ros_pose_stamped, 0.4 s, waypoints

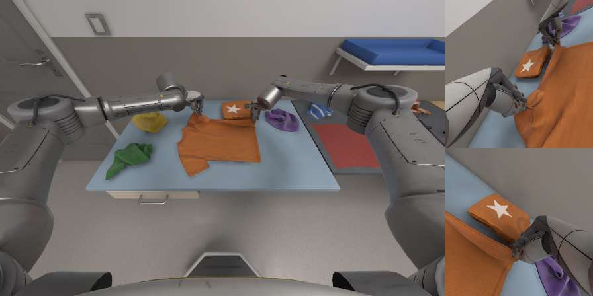R 823 -178 823, 7 0 -100, 100 0 7, 0, tips 18 46 134, 26 55 136, 5 54 135, -11 51 131. L 800 126 881, 15 -1 -99, -78 62 -12, 0, tips 17 -42 135, 26 -54 136, 9 -53 136, -11 -52 131. Base. Head 0 48. Camera 136 -1 1340, 67 0 -75, 0 -100 0
right_pose: {position: {x: 0.8231, y: -0.1778, z: 0.8234}, orientation: {x: 0.708, y: 0.705, z: 0.026, w: 0.026}}
right_gripper: {position: 0.0000}
right_thumb: {thumb_x: 0.0178, thumb_y: 0.0462, thumb_z: 0.1340}
right_index: {index_x: 0.0261, index_y: 0.0555, index_z: 0.1361}
right_middle: {middle_x: 0.0053, middle_y: 0.0536, middle_z: 0.1349}
right_ring: {ring_x: -0.0111, ring_y: 0.0511, ring_z: 0.1312}
left_pose: {position: {x: 0.8002, y: 0.1255, z: 0.8809}, orientation: {x: -0.436, y: 0.897, z: -0.036, w: 0.065}}
left_gripper: {position: 0.0000}
left_thumb: {thumb_x: 0.0170, thumb_y: -0.0418, thumb_z: 0.1352}
left_index: {index_x: 0.0262, index_y: -0.0544, index_z: 0.1358}
left_middle: {middle_x: 0.0086, middle_y: -0.0526, middle_z: 0.1356}
left_ring: {ring_x: -0.0114, ring_y: -0.0515, ring_z: 0.1312}
base: {forward: 0.0000, left: 0.0000, turn_left: 0.000}
head: {pan: -0.001, tilt: 0.837}

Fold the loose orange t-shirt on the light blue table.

right_pose: {position: {x: 0.8014, y: -0.1775, z: 0.8209}, orientation: {x: 0.707, y: 0.704, z: 0.045, w: 0.044}}
right_thumb: {thumb_x: 0.0235, thumb_y: 0.0854, thumb_z: 0.1114}
right_index: {index_x: 0.0184, index_y: 0.0297, index_z: 0.1225}
right_middle: {middle_x: 0.0057, middle_y: 0.0419, middle_z: 0.1279}
right_ring: {ring_x: -0.0111, ring_y: 0.0508, ring_z: 0.1317}
left_pose: {position: {x: 0.7692, y: 0.1295, z: 0.8742}, orientation: {x: -0.390, y: 0.915, z: -0.040, w: 0.096}}
left_thumb: {thumb_x: 0.0233, thumb_y: -0.0860, thumb_z: 0.1105}
left_index: {index_x: 0.0176, index_y: -0.0285, index_z: 0.1225}
left_middle: {middle_x: 0.0053, middle_y: -0.0406, middle_z: 0.1286}
left_ring: {ring_x: -0.0114, ring_y: -0.0520, ring_z: 0.1312}
base: {forward: 0.0001, left: 0.0000, turn_left: 0.000}
